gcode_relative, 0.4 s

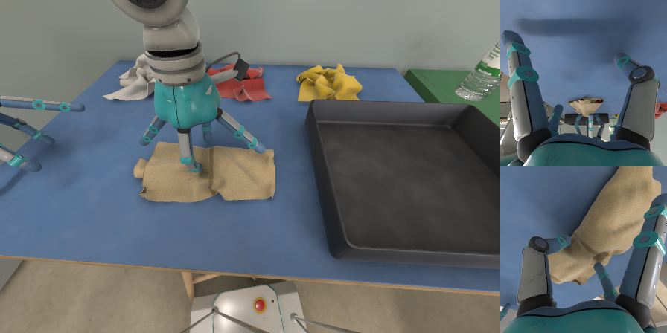R 380 35 45, -1 0 -100, -97 24 1, 52, tips 0 -33 123, 97 0 108, 0 33 123, -97 0 108. L 418 304 45, -10 -45 -89, 83 46 -32, 109, tips 0 61 123, 93 0 112, 0 -61 123, -95 0 109. Base. Head -9 52. Camera 151 -11 278, 61 -9 -79, -15 -99 0

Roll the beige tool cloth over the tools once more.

T1 G91 G1 X-2.8 Y-8.1 Z23.0 A0.0 B0.0 C-9.2 S52.3
T2 G91 G1 X0.0 Y0.0 Z0.0 A0.0 B0.0 C0.0 S109.9
